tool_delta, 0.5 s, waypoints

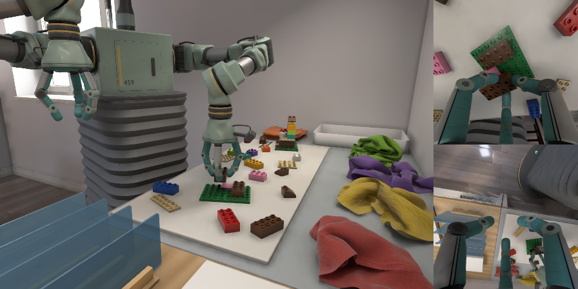R -312 79 606, 0 100 0, 74 0 67, 47, tips 0 -31 146, 27 16 147, -27 16 147. L 10 250 693, 0 100 4, -16 4 -99, 28, tips 0 20 145, 21 -11 145, -21 -10 145. Base. Camera 317, 0 24 97, 100 0 0

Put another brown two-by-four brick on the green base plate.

R500501500500500500499t500500501i500500500m500500500 L484525517499500498485t500490496i479507490m520507490 B500500500
